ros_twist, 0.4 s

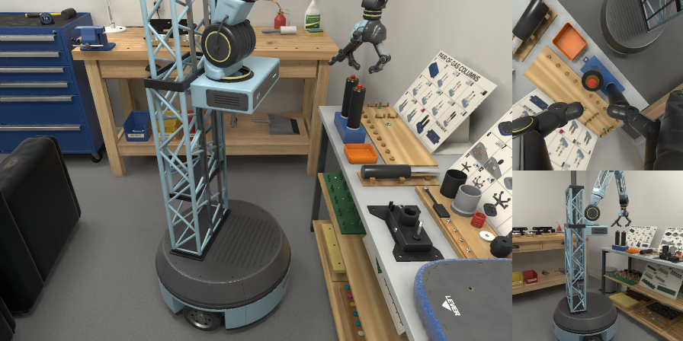R 482 246 1025, 0 -1 -100, -88 48 -1, 36, tips 0 -34 158, 30 121 160, 0 25 160, -30 121 160. Base. Camera 493 -1124 1450, -24 80 -55, 96 29 1

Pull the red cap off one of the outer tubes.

twist: {linear: {x: -0.066, y: 0.116, z: -0.055}, angular: {x: 0.00, y: 0.00, z: 0.40}}
gripper: {position: 0.029}
thumb: {thumb_x: 0.000, thumb_y: 0.002, thumb_z: -0.001}
index: {index_x: 0.000, index_y: 0.000, index_z: 0.000}
middle: {middle_x: 0.000, middle_y: -0.005, middle_z: 0.000}
ring: {ring_x: 0.000, ring_y: 0.000, ring_z: 0.000}
cmd_vel: {linear: {x: 0.000, y: 0.000}, angular: {z: 0.000}}
